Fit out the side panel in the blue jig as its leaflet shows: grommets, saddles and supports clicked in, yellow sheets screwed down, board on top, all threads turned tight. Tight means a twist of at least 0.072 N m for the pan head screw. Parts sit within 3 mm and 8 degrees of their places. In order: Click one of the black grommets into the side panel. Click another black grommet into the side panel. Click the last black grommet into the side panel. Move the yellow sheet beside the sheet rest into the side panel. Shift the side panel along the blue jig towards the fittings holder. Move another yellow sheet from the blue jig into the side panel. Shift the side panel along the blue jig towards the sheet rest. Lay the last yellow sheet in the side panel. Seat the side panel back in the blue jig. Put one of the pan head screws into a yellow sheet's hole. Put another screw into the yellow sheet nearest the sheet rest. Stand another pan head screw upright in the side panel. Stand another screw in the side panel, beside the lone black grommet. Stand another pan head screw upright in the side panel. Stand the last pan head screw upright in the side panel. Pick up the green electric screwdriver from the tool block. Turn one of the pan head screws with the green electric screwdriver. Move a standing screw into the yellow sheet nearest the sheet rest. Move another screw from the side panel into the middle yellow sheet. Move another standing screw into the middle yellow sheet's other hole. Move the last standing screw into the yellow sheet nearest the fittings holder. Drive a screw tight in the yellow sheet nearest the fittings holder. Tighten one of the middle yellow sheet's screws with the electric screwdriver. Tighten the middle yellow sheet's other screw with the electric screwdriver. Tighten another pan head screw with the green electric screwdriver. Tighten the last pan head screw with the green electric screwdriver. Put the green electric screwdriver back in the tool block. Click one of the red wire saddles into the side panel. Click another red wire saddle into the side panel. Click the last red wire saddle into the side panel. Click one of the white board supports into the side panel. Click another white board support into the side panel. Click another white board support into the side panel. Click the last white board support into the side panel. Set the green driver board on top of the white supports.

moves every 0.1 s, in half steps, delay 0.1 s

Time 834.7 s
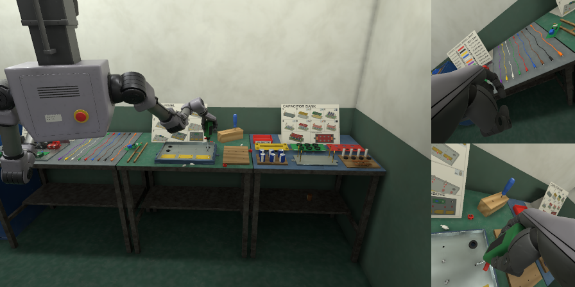C524 R488662668496600502572502570035t516520624i523571626m505571626r487569621l468565609e451615571 L271651588500600500520500402006t516469608i522439609m505457574r489460566l473462560e293643497

R500500500
hold
hold
R500500500
hold
R500498500
R500496500
R500494500
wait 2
